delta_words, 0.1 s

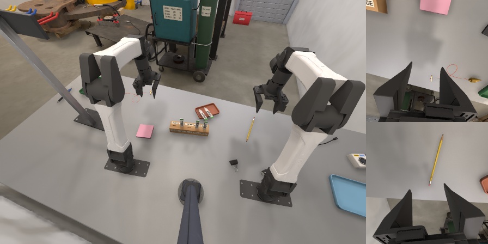R 395 513 420, 2 100 -4, -100 2 9, 75. L -183 515 526, 2 100 4, -99 2 16, 66. Camera 634, 0 82 57, 100 0 0

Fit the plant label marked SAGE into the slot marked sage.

L right 19 up 14 near 14 tipaway 3 close 4
